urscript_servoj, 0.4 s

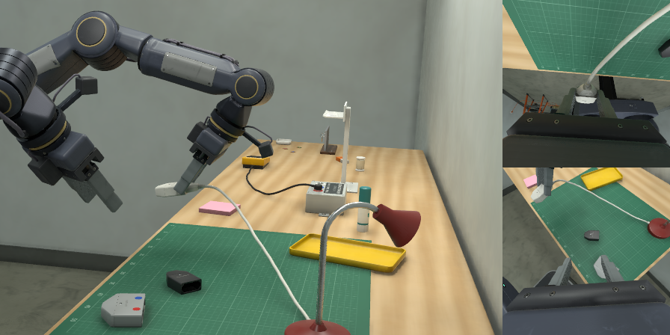R joints 59 7 61 127 9 23 -57, 420 -154 168, 45 45 -77, 70 -71 -1, 56. L joints -10 62 4 46 -19 110 7, 527 129 126, -53 10 -84, -20 -98 1, 39. Torso joints 518. Camera 605 -1149 422, 3 98 -20, 100 -3 4
servoj([1.0353, 0.1185, 1.0619, 2.2181, 0.1550, 0.3965, -0.9951]) # right
rq_move(125) # right
servoj([-0.1796, 1.0880, 0.0713, 0.7991, -0.3355, 1.9190, 0.1300]) # left
rq_move(164) # left
set_torso([0.518])

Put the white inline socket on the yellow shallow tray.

servoj([1.0622, 0.1071, 1.0775, 2.2222, 0.1862, 0.4044, -1.0287]) # right
servoj([-0.2642, 1.1697, 0.0139, 0.7227, -0.7247, 1.9536, -0.4899]) # left
rq_move(186) # left
